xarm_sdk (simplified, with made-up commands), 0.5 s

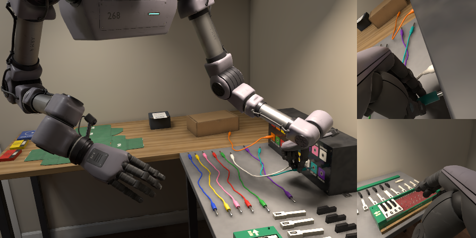R 257 -130 252, 10 66 -75, 97 8 21, 96, tips 15 -12 123, 26 105 124, 5 106 125, -16 106 122, -40 102 103. L 276 496 71, 1 4 -100, 94 -34 -1, 5, tips 11 -33 125, 21 -54 126, 5 -53 125, -12 -43 56, -28 -40 51. Base. Camera 850 -471 596, -76 58 -29, 62 78 -6
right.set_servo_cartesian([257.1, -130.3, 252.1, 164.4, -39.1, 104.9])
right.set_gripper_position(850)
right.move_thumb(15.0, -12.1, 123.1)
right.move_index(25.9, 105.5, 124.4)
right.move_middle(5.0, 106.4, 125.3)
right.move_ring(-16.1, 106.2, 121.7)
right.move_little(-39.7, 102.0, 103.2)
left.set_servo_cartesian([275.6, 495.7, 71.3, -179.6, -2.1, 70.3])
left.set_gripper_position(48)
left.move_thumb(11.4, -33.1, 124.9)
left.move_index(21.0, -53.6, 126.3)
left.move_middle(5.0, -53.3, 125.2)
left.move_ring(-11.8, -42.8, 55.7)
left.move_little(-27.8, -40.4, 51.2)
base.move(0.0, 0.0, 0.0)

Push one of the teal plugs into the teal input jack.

right.set_servo_cartesian([257.1, -130.5, 252.1, 164.5, -39.1, 104.9])
right.move_thumb(15.0, -12.0, 123.1)
right.move_index(25.9, 105.4, 124.4)
right.move_ring(-16.1, 106.2, 121.8)
left.set_servo_cartesian([279.9, 502.6, 71.3, -179.6, -2.2, 70.4])
left.set_gripper_position(2)
left.move_thumb(19.4, -73.7, 105.1)
left.move_index(19.0, -31.5, 115.6)
left.move_middle(5.0, -37.1, 115.0)
left.move_ring(-11.7, -42.9, 55.6)
left.move_little(-27.6, -40.4, 51.1)
